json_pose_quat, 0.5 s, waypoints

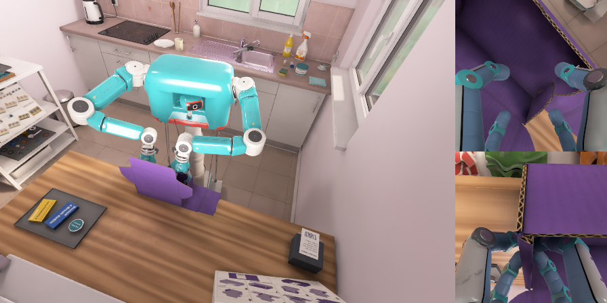R 394 -158 913, 42 -8 -91, 75 60 29, 12, tips 0 -17 120, 9 0 118, 0 8 118, -17 0 121. L 423 16 971, 15 -17 -97, -97 17 -18, 75, tips 0 43 123, 39 0 123, 0 -46 124, -40 0 123. Base. Camera 1042 236 1840, -69 0 -72, -10 99 10
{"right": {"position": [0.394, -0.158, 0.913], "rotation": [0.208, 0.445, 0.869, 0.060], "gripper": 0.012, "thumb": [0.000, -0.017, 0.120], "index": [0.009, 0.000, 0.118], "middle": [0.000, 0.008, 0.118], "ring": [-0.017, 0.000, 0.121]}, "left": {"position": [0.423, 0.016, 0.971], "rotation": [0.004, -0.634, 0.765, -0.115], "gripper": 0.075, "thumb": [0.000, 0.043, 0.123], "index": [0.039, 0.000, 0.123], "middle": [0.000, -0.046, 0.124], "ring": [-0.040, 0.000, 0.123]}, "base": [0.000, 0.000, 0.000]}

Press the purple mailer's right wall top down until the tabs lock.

{"right": {"position": [0.394, -0.157, 0.912], "rotation": [0.209, 0.444, 0.869, 0.059], "gripper": 0.000, "thumb": [0.000, -0.014, 0.119], "index": [0.006, 0.000, 0.117], "middle": [0.000, 0.004, 0.116], "ring": [-0.008, 0.000, 0.117]}, "left": {"position": [0.425, -0.004, 0.976], "rotation": [-0.017, -0.573, 0.796, -0.195], "gripper": 0.072, "index": [0.041, 0.000, 0.123], "middle": [0.000, -0.042, 0.123], "ring": [-0.041, 0.000, 0.123]}}
